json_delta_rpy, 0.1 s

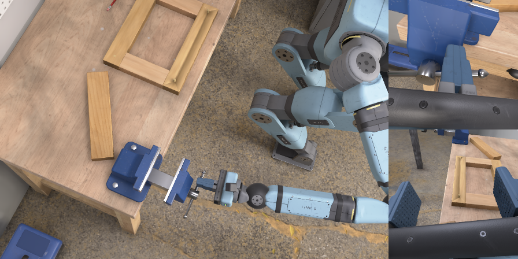R 517 -78 311, -6 99 -8, 96 8 26, 94. L 334 739 88, 98 15 -14, 15 -99 -1, 0. Camera 343 1084 1442, 5 -34 -94, -92 -39 9

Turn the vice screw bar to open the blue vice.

{"left": {"position": {"x": -1.7, "y": -6.2, "z": -17.9}}}
